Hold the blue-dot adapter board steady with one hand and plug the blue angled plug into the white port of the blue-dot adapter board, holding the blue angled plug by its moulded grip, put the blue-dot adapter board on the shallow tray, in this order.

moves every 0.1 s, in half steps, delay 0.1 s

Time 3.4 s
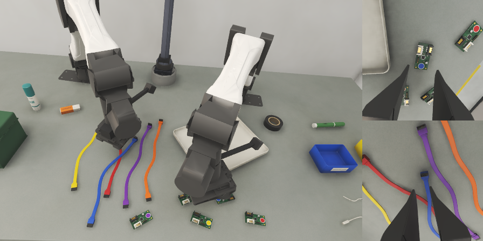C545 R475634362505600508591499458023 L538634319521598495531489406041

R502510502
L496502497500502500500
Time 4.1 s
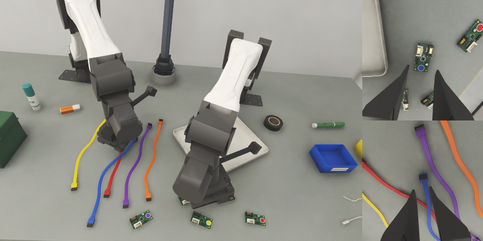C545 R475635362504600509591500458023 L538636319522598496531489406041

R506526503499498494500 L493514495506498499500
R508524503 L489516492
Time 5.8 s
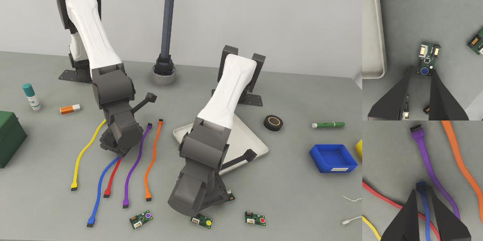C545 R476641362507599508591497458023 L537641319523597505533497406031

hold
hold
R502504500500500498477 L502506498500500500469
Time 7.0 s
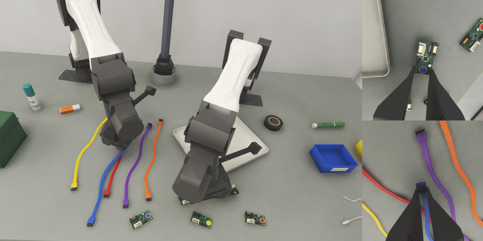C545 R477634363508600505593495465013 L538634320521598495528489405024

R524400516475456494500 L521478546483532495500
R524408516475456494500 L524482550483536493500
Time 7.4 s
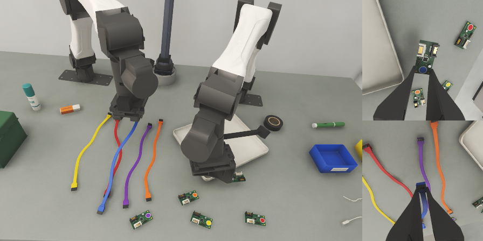C545 R482615366513599492599487493013 L541629327520596479508477403024

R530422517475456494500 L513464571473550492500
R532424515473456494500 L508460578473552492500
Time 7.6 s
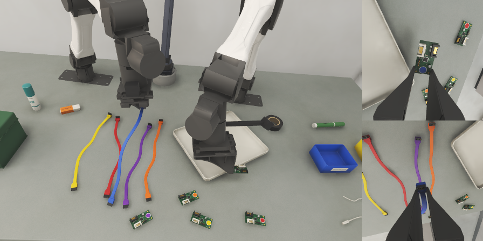C545 R484608367516598487599485508013 L543627333518593469494470405024

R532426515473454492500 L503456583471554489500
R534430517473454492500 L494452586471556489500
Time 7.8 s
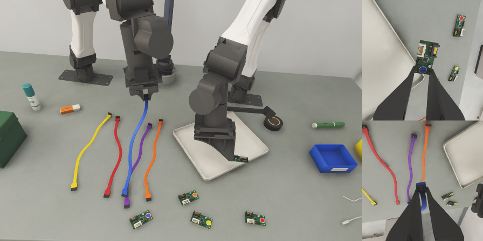C545 R487602369520596481596484523013 L544623339514590458478461411024

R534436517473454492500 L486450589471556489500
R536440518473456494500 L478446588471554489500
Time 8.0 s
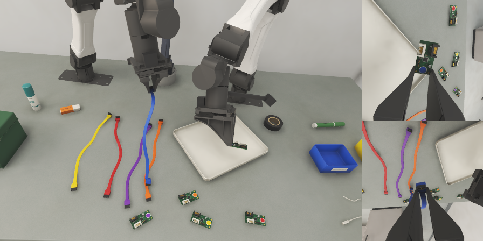C545 R490596370526594477591484538013 L543618347507585447461454421024

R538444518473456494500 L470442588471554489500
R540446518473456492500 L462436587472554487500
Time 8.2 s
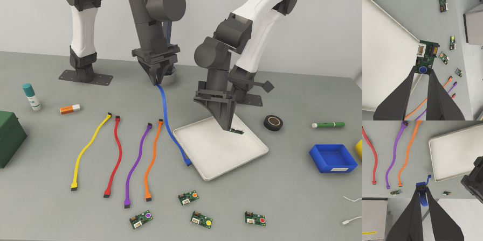C545 R494591372531591473584486552013 L540613355499579438446448434024

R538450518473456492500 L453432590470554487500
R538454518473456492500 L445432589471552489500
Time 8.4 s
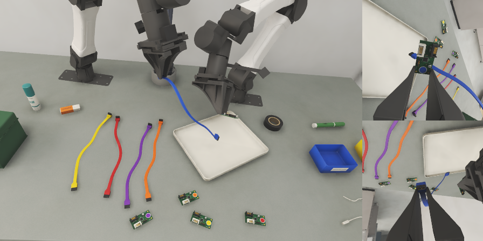C545 R497586373537588471576490565013 L536606363489573432434443450024

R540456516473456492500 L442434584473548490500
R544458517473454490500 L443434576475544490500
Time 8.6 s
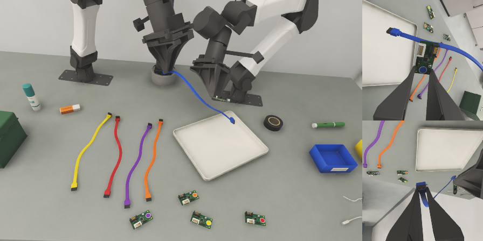C545 R501583375543585470566494575013 L531600372478566428425442469024

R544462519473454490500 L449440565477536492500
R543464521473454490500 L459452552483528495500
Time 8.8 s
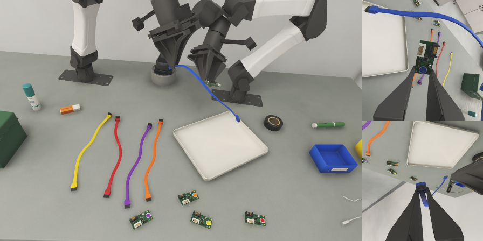C545 R504580376549582470554499584013 L525594379469561427420442486024

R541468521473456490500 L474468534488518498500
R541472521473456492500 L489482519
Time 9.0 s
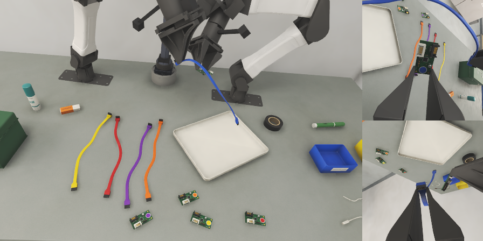C545 R508577378556578471541505591013 L521589384463557427418443498024

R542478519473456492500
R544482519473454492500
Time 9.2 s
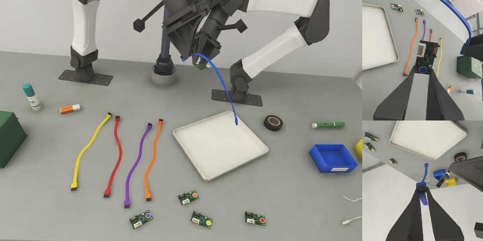C545 R512574380562574472528512595013 L519588387460556427417444502024

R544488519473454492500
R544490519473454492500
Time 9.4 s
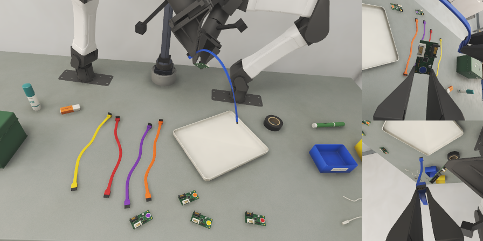C545 R516573381567570476515520597013 L519588387460556427417444502024

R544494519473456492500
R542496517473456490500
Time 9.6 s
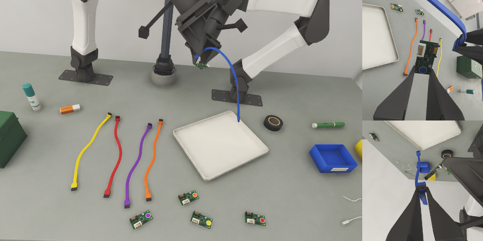C545 R520573383572567480501528596013 L519588387460556427417444502024

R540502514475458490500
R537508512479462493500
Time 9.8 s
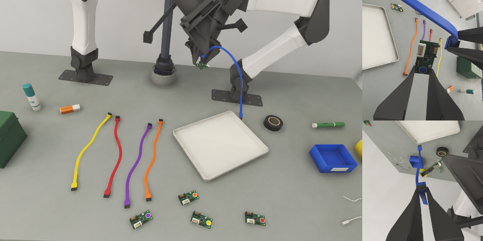C545 R524573384576564485488536593013 L519588387460556427417444502024

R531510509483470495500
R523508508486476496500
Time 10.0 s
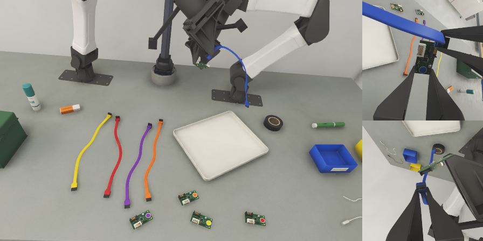C545 R527574385579561490478542588013 L519588387460556427417444502024

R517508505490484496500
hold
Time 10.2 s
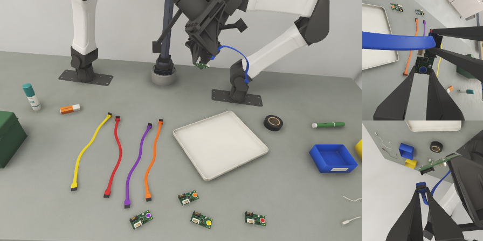C545 R529574386580560493472547584013 L519588387460556427417444502024

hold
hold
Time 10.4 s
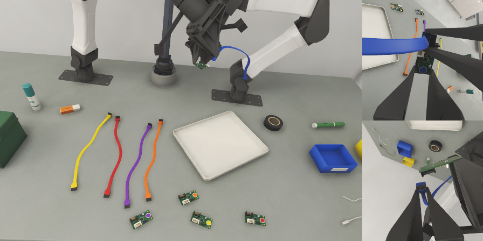C545 R530575386581559495470549582013 L519588387460556427417444502024

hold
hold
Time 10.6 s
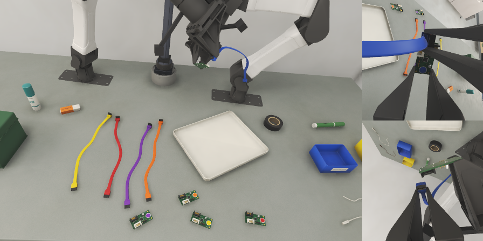C545 R530575386580559495470549582013 L519588387460556427417444502024

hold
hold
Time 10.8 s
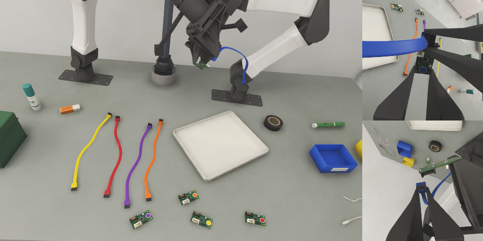C545 R530575386580559495470549582013 L519588387460556427417444502024

hold
hold
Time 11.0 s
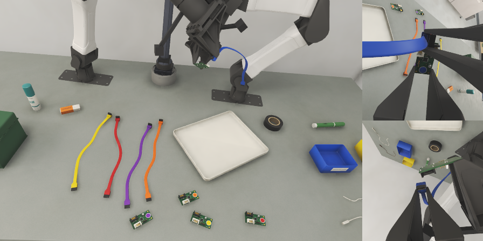C545 R530575386580559495470549582013 L519588387460556427417444502024

hold
hold
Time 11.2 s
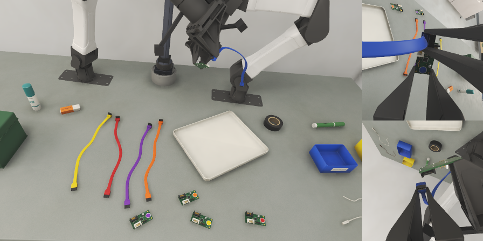C545 R530575386580559495470549582013 L519588387460556427417444502024

hold
hold
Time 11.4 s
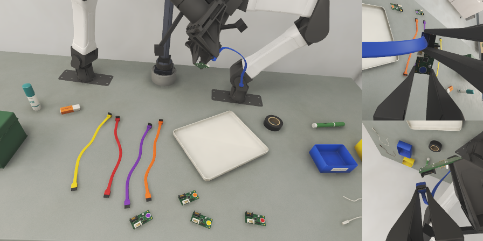C545 R530575386580559495470549582013 L519588387460556427417444502024

hold
hold
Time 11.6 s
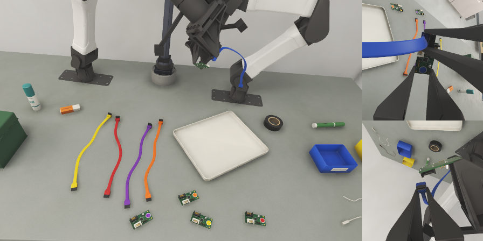C545 R530575386580559495470549582013 L519588387460556427417444502024

hold
hold
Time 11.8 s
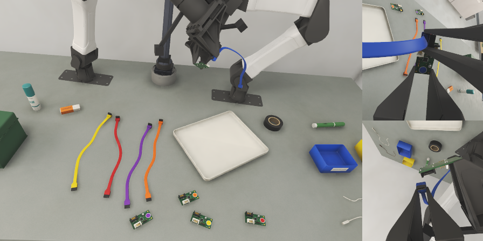C545 R530575386580559495470549582013 L519588387460556427417444502024

hold
hold
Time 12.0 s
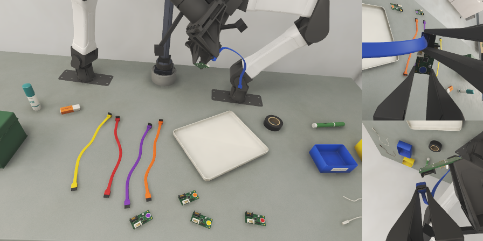C545 R530575386580559495470549582013 L519588387460556427417444502024

hold
hold
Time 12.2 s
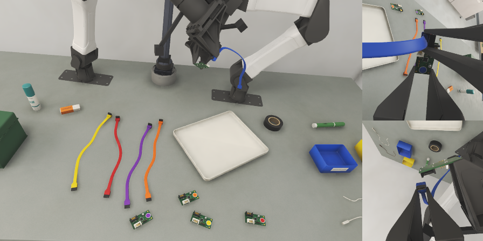C545 R530575386580559495470549582013 L519588387460556427417444502024

hold
hold
